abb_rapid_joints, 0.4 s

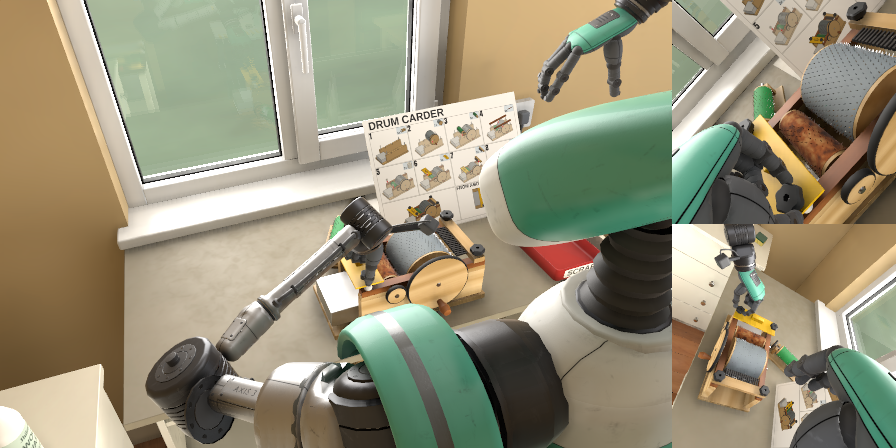R joints 91 53 -40 70 104 -113 -45, 477 -335 1280, -1 1 -100, 28 96 1, 96, tips 15 -12 123, 21 106 124, 4 106 125, -13 107 122, -28 104 102. L joints 59 42 -61 118 40 -82 51, 474 71 995, 0 1 -100, -97 26 0, 11, tips 12 -29 125, 17 -66 125, 6 -45 70, -9 -41 62, -22 -40 57. Torso joints 316. Base. Camera -216 330 1655, 77 -23 -59, -32 -95 -5
T_ROB_R: MoveAbsJ [91.3,52.8,-39.5,69.5,104.4,-112.9,-45.2], vmax, fine, tool0;
T_ROB_R: g_MoveTo 96.0;
T_ROB_R: Set_thumb [14.9,-12.1,123.1];
T_ROB_R: Set_index [21.1,105.7,124.2];
T_ROB_R: Set_middle [4.0,106.3,125.3];
T_ROB_R: Set_ring [-12.5,106.7,121.6];
T_ROB_R: Set_little [-28.2,104.4,102.2];
T_ROB_L: MoveAbsJ [58.7,41.6,-61.4,118.5,39.9,-81.9,50.7], vmax, fine, tool0;
T_ROB_L: g_MoveTo 11.5;
T_ROB_L: Set_thumb [12.5,-28.8,124.7];
T_ROB_L: Set_index [17.2,-66.1,125.4];
T_ROB_L: Set_middle [6.4,-44.5,70.4];
T_ROB_L: Set_ring [-9.3,-40.7,62.4];
T_ROB_L: Set_little [-21.7,-40.2,56.8];
Set_torso [315.9];
Set_base [0.0,0.0,0.0];

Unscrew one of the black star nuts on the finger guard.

T_ROB_R: Set_thumb [14.9,-12.0,123.1];
T_ROB_L: MoveAbsJ [58.7,41.5,-61.4,118.5,39.9,-82.0,50.7], vmax, fine, tool0;
T_ROB_L: g_MoveTo 18.2;
T_ROB_L: Set_thumb [10.1,-24.5,124.8];
T_ROB_L: Set_index [19.0,-71.1,125.5];
T_ROB_L: Set_middle [6.3,-44.5,70.4];
T_ROB_L: Set_little [-21.5,-40.2,56.9];
Set_base [-0.1,0.0,0.0];
